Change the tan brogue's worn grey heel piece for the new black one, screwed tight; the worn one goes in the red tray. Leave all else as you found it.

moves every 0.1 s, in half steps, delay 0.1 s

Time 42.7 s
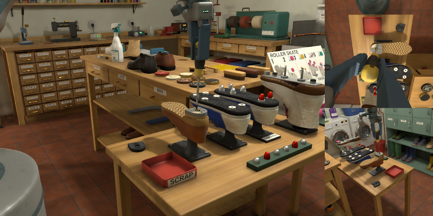C518 R528531467501600499462501593031e458446407

R481508490504374503500
R483508489502374504500
R485508485502374504500
R489508483499374503500
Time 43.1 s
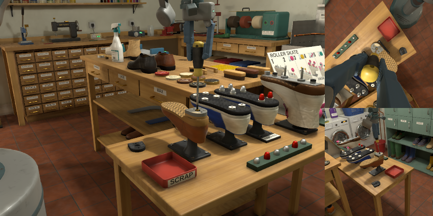C518 R525531466501600499405501530031e455443405

R492508481499376503500
R497508481499376503500
R501508481499374503500
R504508482499374503500
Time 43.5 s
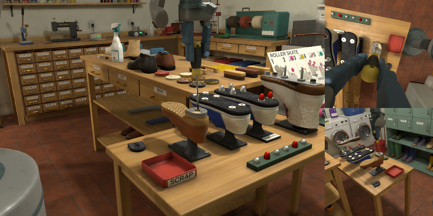C518 R524531463501600499415501447031e454441403

R506508485499374503500
R508506486498374501500
R510506490498374501500
R510506492500382500500
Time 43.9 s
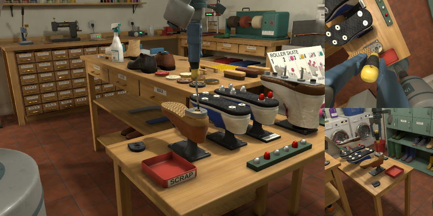C518 R526531460501600500487500401031e454441401

R504506495500424500500
R496506497499468503500
R495506498
R495506498499498503500
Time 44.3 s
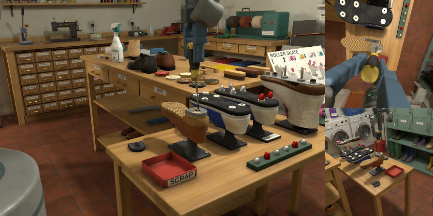C518 R528531459501600500541500409031e455441401

hold
hold
R492498498
R489490497498508501500
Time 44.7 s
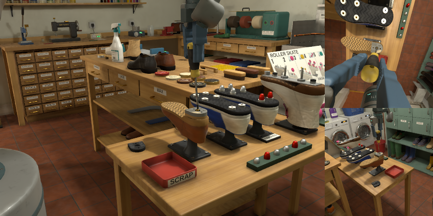C518 R528531459501600500542500409031e455441401

R484488500500548500500
R480490504500594500500
R480496509501618502500
R483496514501622502500
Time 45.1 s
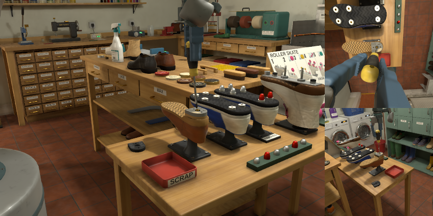C518 R526531459500600500511500401031e454440401

R487496518501624502500
R490496519500624500500
R494498519500624500500
R499498519502624499500
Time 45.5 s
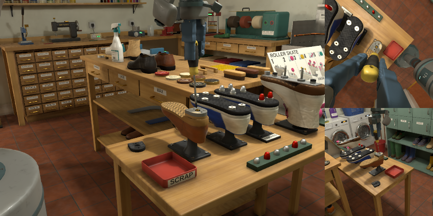C518 R523530462500600499431499427031e453441402

R503496519503624501500
R507496517503624501500
R512496514503624501500
R516498512500624500500
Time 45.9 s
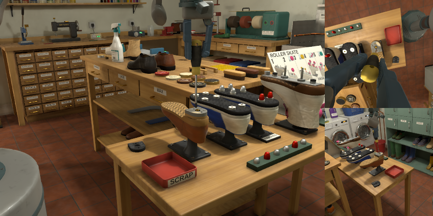C518 R524530466499600500400499506031e455443405

R517498507500624500500
R517498502500624500500
R519496497502624499500
R517496493502622499500
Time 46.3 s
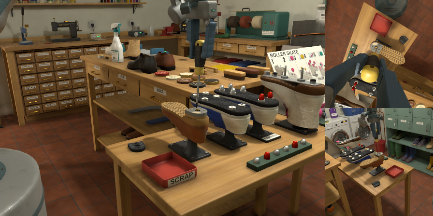C518 R528530468499600500440500580031e458446407

R515496490502622499500
R513496486500624500500
R510496481500624500500
R507496480500624500500
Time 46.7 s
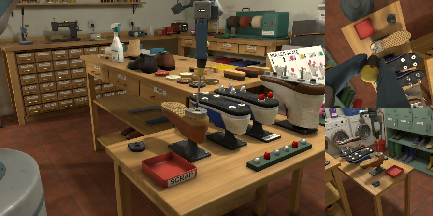C518 R532530467500600501523499597031e460446406

R500496479500624500500
R497498481500616500500
R495498487500576500500
R496498493498532501500
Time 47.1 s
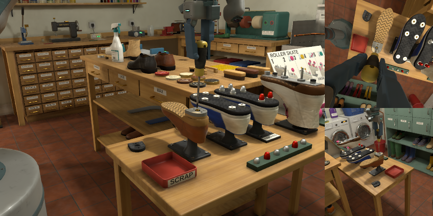C518 R533530463500600501588499547031e459445404

hold
hold
hold
hold
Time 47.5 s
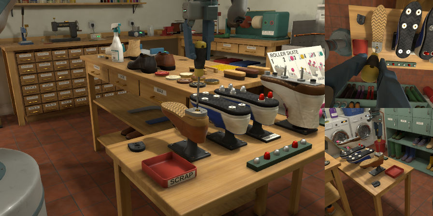C518 R533531462500600500594500534031e460445404

hold
R495496498
hold
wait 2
R497506499
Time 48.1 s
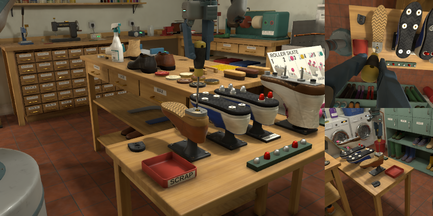C518 R533530462500600500594500534031e459445404

R498514501500494500500
R499512510500452500500
R493506517500408500500
R491502521500380500500
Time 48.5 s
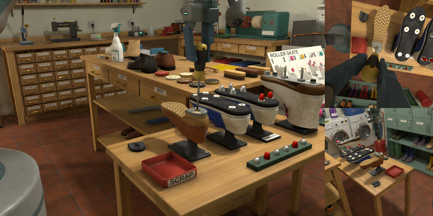C518 R533532463500600500585500553031e460446404

R486502521500376500500
R485502518501374502500
R481502515501376502500
R478502510501376502500
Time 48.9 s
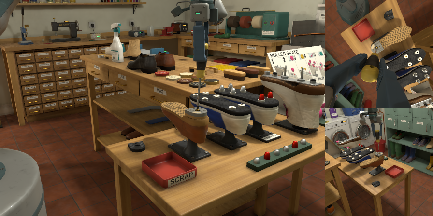C518 R531532467501600499515501599031e460447407

R476502506501376502500
R476502502499374503500
R476502497499374503500
R476502493499374503500
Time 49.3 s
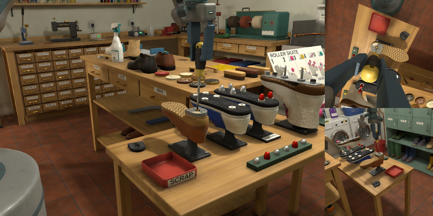C518 R528532468501600500434501575031e457445407

R478502489499376503500
R481502485499376503500
R484502484499376503500
R489502481499374503500
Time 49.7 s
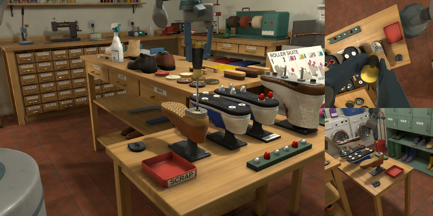C518 R524532466501600500400501498031e455443405

R493502479498374501500
R497502479498376501500
R501502481498376501500
R505500484498374501500
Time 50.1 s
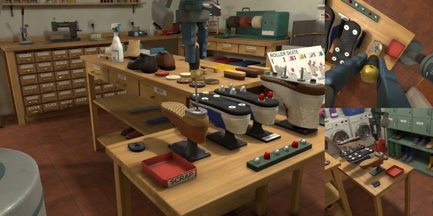C518 R524532462501600501437501422031e454441402

R507500485497374499500
R509500488500376500500
R510500490500384500500
R505500493500422500500
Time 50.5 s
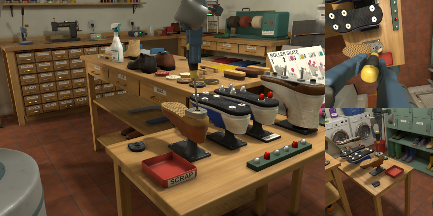C518 R526532459500600500519500402031e454441401

hold
hold
hold
R496500500
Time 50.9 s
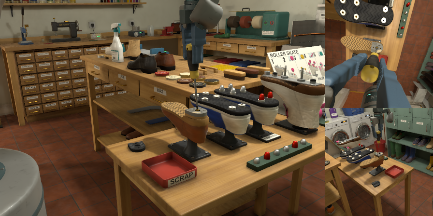C518 R527532459501600501541500409031e455441401

R496498500
R495492498
R495482498
R495472498
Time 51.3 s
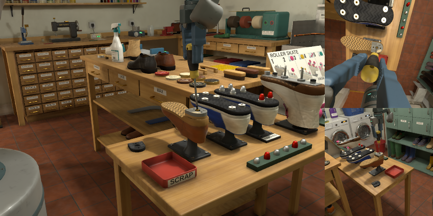C518 R527532459501600500541500409031e455441401

R491472500500526500500
R485484506500572500500
R481492511500610500500
R481496515501624502500
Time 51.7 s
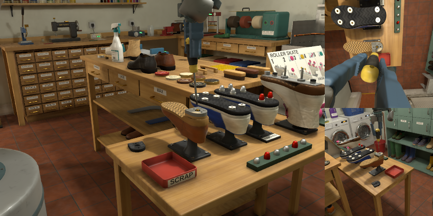C518 R525528459500600500511500401031e453440400

R484494516501624502500
R489494517501624502500
R494492519501624502500
R498492522501626502500
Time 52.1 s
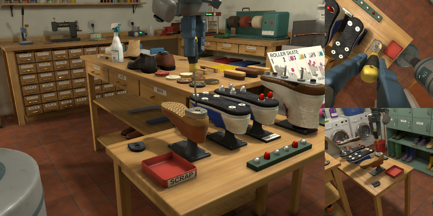C518 R523528463500600499430499428031e453440402

R502492520503626501500
R508494519502626499500
R512494514502624499500
R516494512500624500500
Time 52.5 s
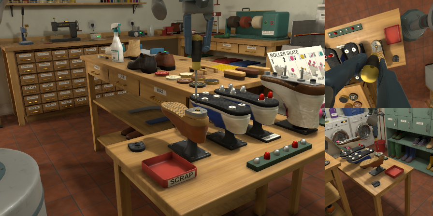C518 R524527467500600500400500508031e454442404

R515492507500626500500
R518494504500626500500
R520492498502626499500
R519494492502626499500
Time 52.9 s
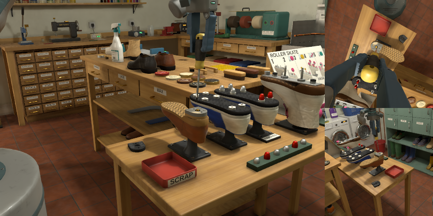C518 R528526469499600500443500582031e457445406

R514492488502626499500
R513492486500624500500
R509492484500624500500
R507494480500626500500
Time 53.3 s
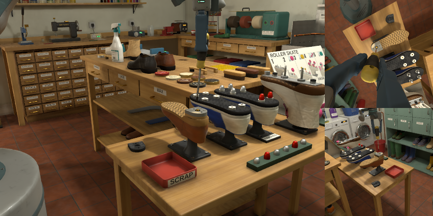C518 R532525466500600500527500596031e459446406

R528502476508616498500
R569516472520596491500
R598540462526582488500
R604562457526576490500
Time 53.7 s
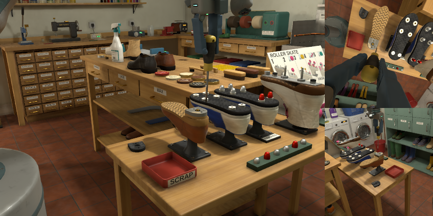C518 R542527461505600508586492551031e461445402

R592582456523576496500
R580596459523576501500
R571606468527580508500
R566612480534586513500
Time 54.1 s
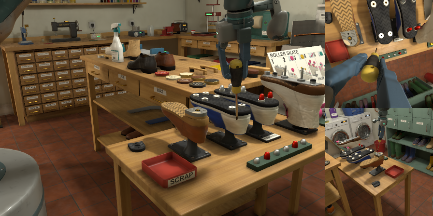C518 R560545453513597519599487498031e470450398

R565610499544590517500
R562600514548590517500
R554584520544582514500
R540568519534566511500
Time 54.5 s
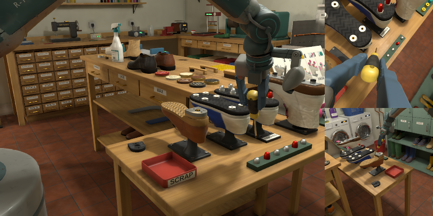C518 R574567453519591537579509439031e482462395

R520556512522544506500
R496550502509522504500
R475550491499506503500
R454552482493498504500
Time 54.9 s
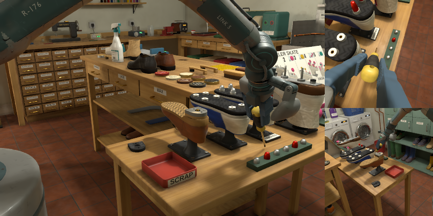C518 R577579455526587542558521422031e487468396

R438564479487496505500
R436576483480498504500
R441580489477498504500
R452580492476498502500
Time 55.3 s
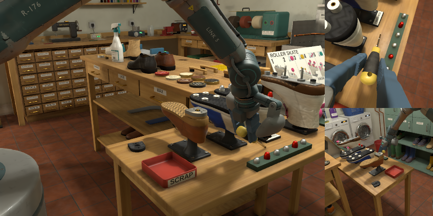C518 R566592451524590535559515421032e486468398

R465574494479498503500
R477562496481498503500
R486542496486498503500
hold
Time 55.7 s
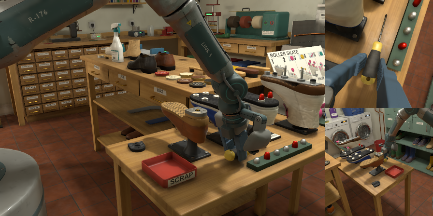C518 R561606450523594523560505420032e487474404

R495502498
hold
hold
R497498499498502501511
R497498499
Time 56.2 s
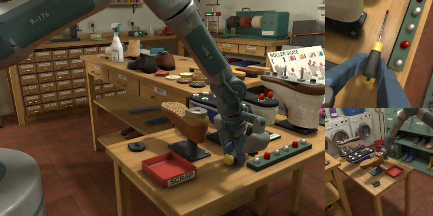C518 R560607450523595522560503420031e487476405

hold
hold
hold
hold
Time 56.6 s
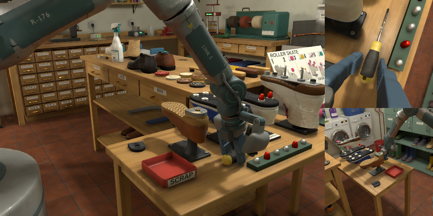C518 R560607450523595521560503420042e487476405

R500474496500500500526
R502450495499496498500
R507430492497474490500
R511432492493446483500
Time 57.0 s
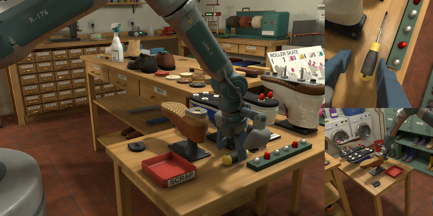C518 R561603450523595521560503420068e486473404

R514438492488424474500
R510448497486412471500
R501450502485406469500
R493448504485404469500
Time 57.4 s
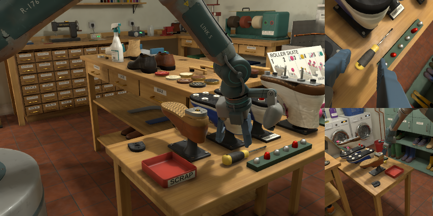C518 R563591449526593526589487457068e483466400

R486446508485402469500
R479446512488402470500
R475446516490402469500
R469444519492400465500
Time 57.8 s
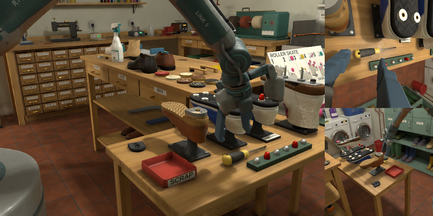C518 R561581450524590535591466523068e480460396

R461444521495398462500
R455446522497396461500
R451452522499396460500
R449458523500396459500
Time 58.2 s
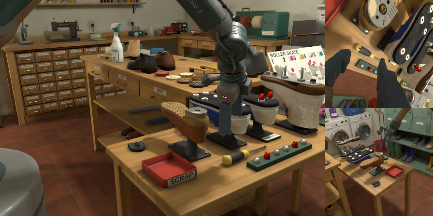C518 R554570454518587547544450575068e475453393

R446464523504396457500
R443472520506396456500
R440478519507398455500
R439484517510398456500
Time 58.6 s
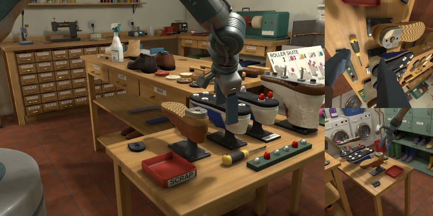C518 R544563459505582557468447579068e473450392

R436492517511398458500
R437500514514398458500
R436506512515398460500
R440508510516400459500
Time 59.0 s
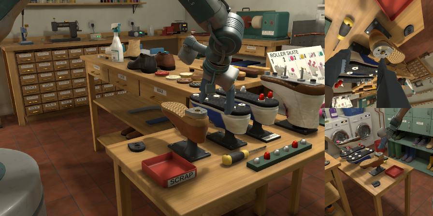C518 R532562462487579560413462531068e473450392

R447508508515410465500
R455510504513420470500
R465510503510436476500
R474506503508454482500
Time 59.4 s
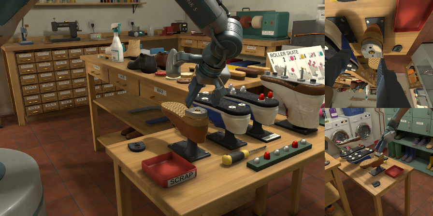C518 R522564464469578555407486467068e475453396

R485502501504476491500
hold
R499498498500498500500
hold
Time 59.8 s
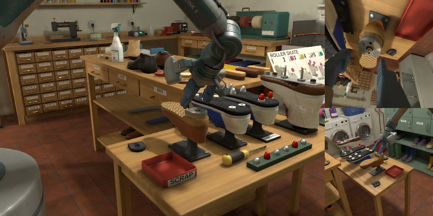C518 R518565465464579550415495447068e475455397

hold
hold
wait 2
R498508501499502498500
R500518500
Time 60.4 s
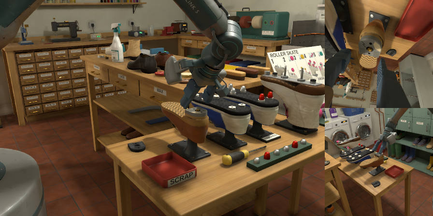C518 R519565465464579550415495447068e475455397

R501522502
R504516503502502499500
R501508502
hold
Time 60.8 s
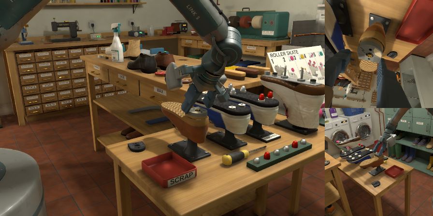C518 R519570465465579551415496448068e477457398

hold
R498498501500500500480
hold
hold
hold
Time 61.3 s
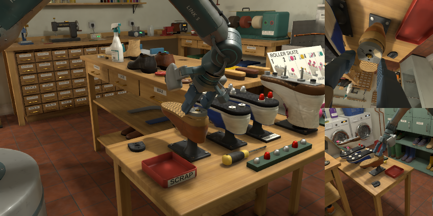C518 R520570465465579551415495448053e477457398

R497498499
hold
R497498499500500500495
hold
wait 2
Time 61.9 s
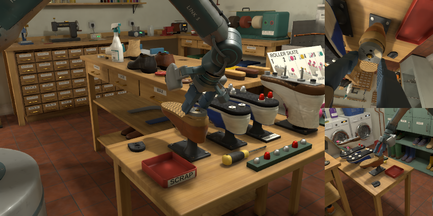C518 R520570465465579551415496448051e477457398

hold
hold
R496480497
R501462493502504499500
R515456478504518495500
